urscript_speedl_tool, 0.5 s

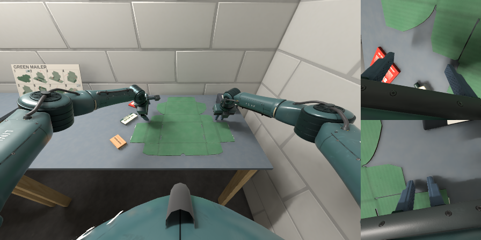R 238 485 556, 0 94 35, 100 0 2, 25. L -204 461 593, -1 87 49, 0 49 -87, 100. Base. Head 0 42. Camera 508, 0 67 74, 100 0 0

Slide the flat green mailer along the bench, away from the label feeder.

speedl(in_tool([-0.007, -0.002, 0.019, 0.00, 0.00, 0.00]), a=5) # right
rq_move(197) # right
speedl(in_tool([0.001, 0.010, 0.018, 0.00, 0.00, 0.00]), a=5) # left
rq_move(23) # left
set_base([0.000, 0.000, 0.000])
set_head([0.00, 0.00])
